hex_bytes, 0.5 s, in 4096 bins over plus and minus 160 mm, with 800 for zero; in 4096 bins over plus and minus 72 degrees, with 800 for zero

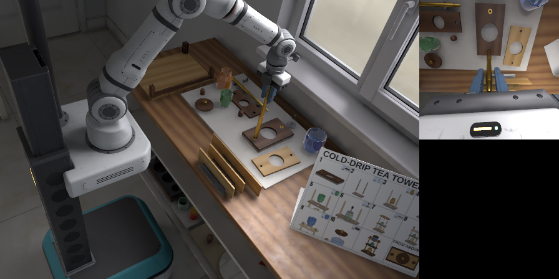R 310 873 1087, 0 100 0, 65 0 -76, 21. Base. Camera 1884, 8 71 69, 99 -11 0

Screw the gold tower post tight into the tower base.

8017FE7ED80080115FCE1800800800
